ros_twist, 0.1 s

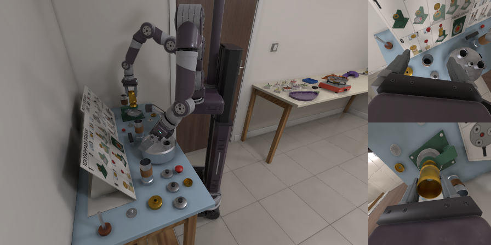R 492 -219 178, -1 -1 -100, 100 2 -1, 52. L 244 446 253, 65 -10 -76, -20 -98 -4, 94. Base. Camera 104 1021 690, -1 -86 -52, -100 0 2

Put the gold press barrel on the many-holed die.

right_twist: {linear: {x: 0.003, y: 0.010, z: -0.032}, angular: {x: 0.00, y: 0.00, z: 0.00}}
right_gripper: {position: 0.038}
left_twist: {linear: {x: 0.000, y: 0.000, z: 0.000}, angular: {x: 0.00, y: 0.00, z: 0.00}}
left_gripper: {position: 0.094}
cmd_vel: {linear: {x: 0.000, y: 0.000}, angular: {z: 0.00}}
